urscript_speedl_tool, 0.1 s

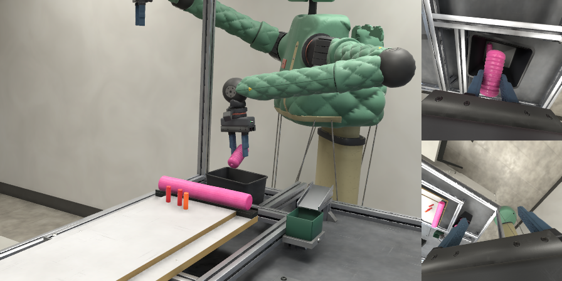R -266 -4 2036, 0 100 0, -24 0 97, 110. L 114 411 1729, 11 99 -8, -78 14 61, 35. Camera 640, 1 21 98, 100 -4 0

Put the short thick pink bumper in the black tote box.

speedl(in_tool([0.001, 0.002, 0.000, 0.00, 0.00, 0.00]), a=5) # right
rq_move(0) # right
speedl(in_tool([-0.004, 0.013, 0.118, 0.00, 0.00, 0.00]), a=5) # left
rq_move(181) # left
